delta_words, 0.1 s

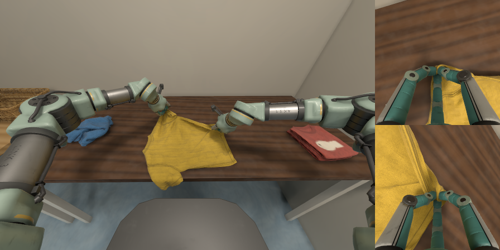R 161 435 496, -14 80 59, 96 -5 29, 2, tips 0 -10 146, 8 6 146, -6 4 148. L -140 406 620, 14 80 59, 96 -26 13, 0, tips 0 8 146, 7 -5 145, -7 -4 147. Base. Head 0 40. Camera 1292, 0 64 77, 100 0 0

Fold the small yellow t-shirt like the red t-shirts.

R down 4 away 5 tipaway 0 open 42t500531477i464478465m538478460 L down 5 away 6 tipaway 0 open 43t500470478i466521466m538522461 B532500501
